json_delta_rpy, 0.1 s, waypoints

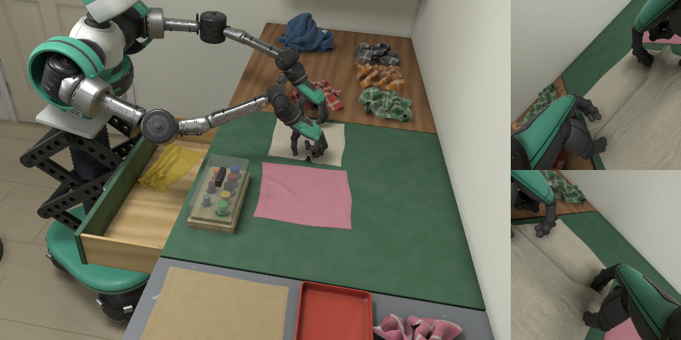R 744 -90 855, 0 1 -100, 98 21 1, 46, tips 15 15 125, 24 74 126, 7 76 126, -10 40 66, -21 39 59. L 741 102 855, 0 0 -100, -98 20 0, 35, tips 15 -22 124, 23 -69 125, 6 -74 124, -10 -40 65, -21 -40 58. Base. Camera 752 -1243 1643, -11 79 -60, 98 17 5

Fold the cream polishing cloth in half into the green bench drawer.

{"right": {"position": {"x": 0.6, "y": -0.5, "z": -4.0}, "rotation": {"roll": 0.0, "pitch": -0.6, "yaw": -0.2}, "grip": 0.38, "thumb": {"thumb_x": 0.8, "thumb_y": 8.9, "thumb_z": -1.5}, "index": {"index_x": -0.5, "index_y": -4.3, "index_z": -1.5}, "middle": {"middle_x": -0.5, "middle_y": -5.2, "middle_z": -1.5}, "ring": {"ring_x": 0.0, "ring_y": 0.1, "ring_z": -0.1}, "little": {"little_x": 0.1, "little_y": 0.0, "little_z": -0.9}}, "left": {"position": {"x": 1.5, "y": 0.3, "z": -1.8}, "rotation": {"roll": -0.5, "pitch": -0.6, "yaw": 0.1}, "grip": 0.05, "thumb": {"thumb_x": 2.3, "thumb_y": -22.3, "thumb_z": -6.0}, "index": {"index_x": -1.0, "index_y": 10.6, "index_z": -2.5}, "middle": {"middle_x": -0.9, "middle_y": 9.8, "middle_z": -2.6}, "ring": {"ring_x": 0.0, "ring_y": 0.0, "ring_z": -1.4}, "little": {"little_x": 0.6, "little_y": 0.0, "little_z": -0.9}}, "base": {"forward": 0.5, "left": 0.1, "turn_left": 0.0}}
